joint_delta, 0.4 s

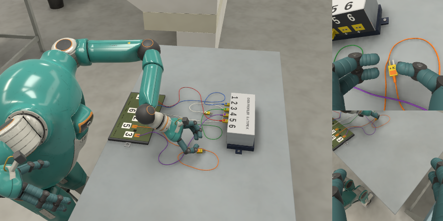R joints -42 47 106 133 -42 86 -113, 187 -404 267, 63 43 -64, 54 -84 -3, 126, tips 0 -75 146, 12 74 147, -12 74 147. L joints 111 28 -91 101 -143 85 -2, 579 -54 49, 79 0 -62, -20 -94 -26, 22, tips 0 20 129, 12 -19 130, -12 -19 130. Torso joints 420. Base. Camera 508 -937 923, -4 78 -63, 100 1 -5

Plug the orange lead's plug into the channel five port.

L486486489488483497511499t500500501i500500500m500500500 B500500500
